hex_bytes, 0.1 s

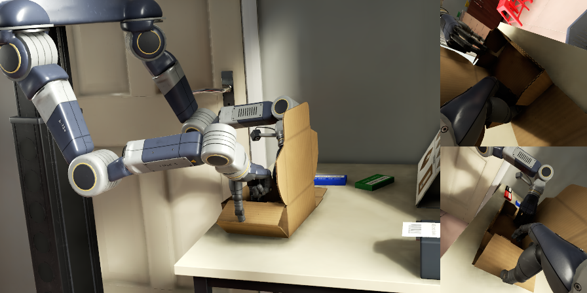R 36 421 1272, 9 98 19, 45 -21 87, 73, tips 15 3 124, 23 91 125, 7 92 125, -10 40 66, -22 39 60. L 156 472 1469, 28 96 0, 45 -14 88, 0, tips 19 -43 123, 22 -59 128, 3 -51 123, -10 -41 63, -22 -39 59. Base. Camera 498, -2 21 98, 100 7 0

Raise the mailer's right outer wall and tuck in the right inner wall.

80581880885F7FE7FC28C800800800800800800800800800800800800800800800800800800800800800FF6800800800800800800800800800800800800800800800800800800
